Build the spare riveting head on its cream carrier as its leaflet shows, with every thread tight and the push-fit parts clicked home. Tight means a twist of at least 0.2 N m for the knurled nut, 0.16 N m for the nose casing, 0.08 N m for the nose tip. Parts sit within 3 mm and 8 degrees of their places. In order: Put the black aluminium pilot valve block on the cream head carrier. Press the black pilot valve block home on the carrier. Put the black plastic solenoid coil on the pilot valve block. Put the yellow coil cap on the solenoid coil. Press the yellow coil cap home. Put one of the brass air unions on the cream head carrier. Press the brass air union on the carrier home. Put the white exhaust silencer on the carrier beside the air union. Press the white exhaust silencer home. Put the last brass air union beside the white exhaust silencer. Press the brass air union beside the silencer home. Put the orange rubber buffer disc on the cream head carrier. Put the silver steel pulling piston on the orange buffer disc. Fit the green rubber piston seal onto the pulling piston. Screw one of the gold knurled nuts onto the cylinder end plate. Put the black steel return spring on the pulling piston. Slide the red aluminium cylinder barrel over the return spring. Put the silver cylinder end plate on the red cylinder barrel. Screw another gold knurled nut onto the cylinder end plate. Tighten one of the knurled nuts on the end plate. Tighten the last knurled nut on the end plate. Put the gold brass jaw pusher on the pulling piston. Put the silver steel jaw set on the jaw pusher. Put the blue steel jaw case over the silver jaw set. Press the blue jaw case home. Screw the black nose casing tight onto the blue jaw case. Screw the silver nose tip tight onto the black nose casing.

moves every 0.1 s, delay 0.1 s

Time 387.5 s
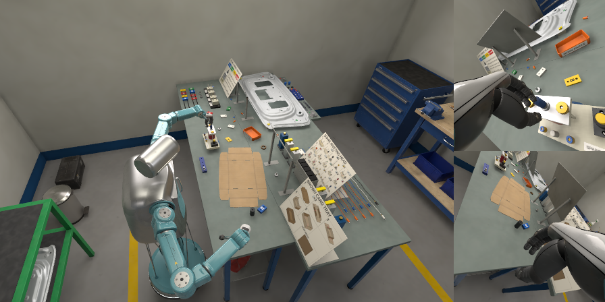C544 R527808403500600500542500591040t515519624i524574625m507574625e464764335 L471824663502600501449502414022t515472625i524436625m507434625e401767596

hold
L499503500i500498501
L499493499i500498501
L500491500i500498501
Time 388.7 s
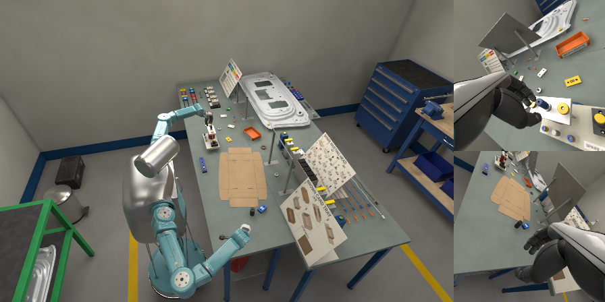C544 R527808403500600500542500591040t515519624i524574625m507574625e464764335 L471819661500600500448500415029t515475625i524431626m507431626e400766596

L513495471500505500500
L517499461499506500500
L519504454499508500500
L521507451500508500500
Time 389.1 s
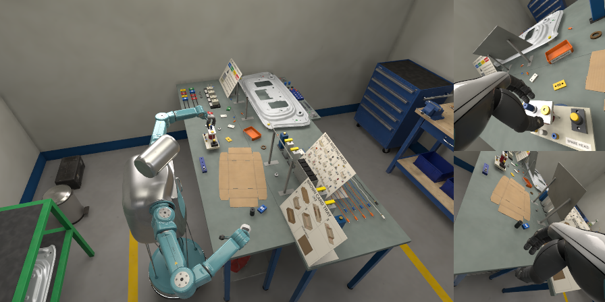C544 R527808403500600500542500591040t515519624i524574625m507574625e464764335 L478818646500600500441500419041t515481625i524425626m507425625e396764596

L522509449500508500500
L522510449499508500500
L522509450499509500500
L522509450499509500500
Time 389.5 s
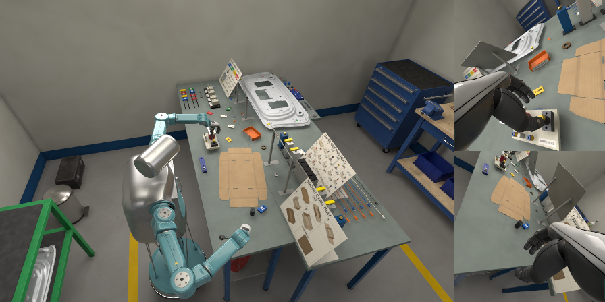C544 R527808403500600500542500591040t515519624i524574625m507574625e464764335 L487822624500600500432501427042t515481625i524425626m507425625e397765596

L522509450500508500500
L522509449500508500500
L521509449500509500500e520506500
L521509449499509500500
